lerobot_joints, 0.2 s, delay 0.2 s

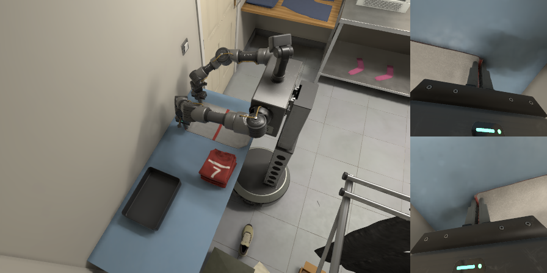R joints 81 -1 -125 52 -59 17 59, 588 -107 15, -8 0 -100, -100 1 8, 4. L joints 82 4 -126 55 -58 17 57, 591 145 15, -8 0 -100, 100 0 -8, 5. Torso joints 826. Base. Camera -51 987 1573, 26 -45 -85, -91 -41 -6
{"right_j1.pos": 81.0, "right_j2.pos": -0.5, "right_j3.pos": -124.8, "right_j4.pos": 51.5, "right_j5.pos": -58.8, "right_j6.pos": 17.2, "right_j7.pos": 58.7, "right_grip.pos": 4, "left_j1.pos": 81.9, "left_j2.pos": 3.8, "left_j3.pos": -125.9, "left_j4.pos": 54.6, "left_j5.pos": -57.7, "left_j6.pos": 16.9, "left_j7.pos": 56.8, "left_grip.pos": 5, "t1.pos": 826.3, "forward.pos": 0.0, "left.pos": 0.0, "turn_left.pos": 0.0}

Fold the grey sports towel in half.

{"right_j1.pos": 81.3, "right_j2.pos": 0.4, "right_j3.pos": -124.2, "right_j4.pos": 54.1, "right_j5.pos": -57.8, "right_j6.pos": 13.8, "right_j7.pos": 59.9, "right_grip.pos": 0, "left_j1.pos": 82.3, "left_j2.pos": 5.0, "left_j3.pos": -125.0, "left_j4.pos": 57.5, "left_j5.pos": -56.5, "left_j6.pos": 13.2, "left_j7.pos": 58.1, "left_grip.pos": 6, "t1.pos": 825.8, "forward.pos": 0.2, "left.pos": 0.0, "turn_left.pos": 0.0}
